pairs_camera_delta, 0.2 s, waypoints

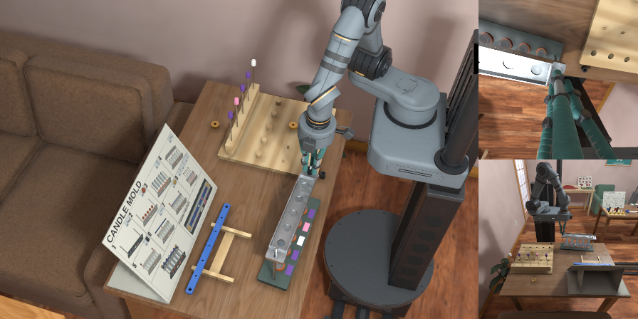R 209 22 1664, 0 63 78, -59 -63 51, 17. Base. Camera 1498, -1 -62 -78

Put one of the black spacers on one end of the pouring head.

position x=+1 y=+4 z=+5 grip=-8 | base forward=+0 left=+0 turn_left=+0.0
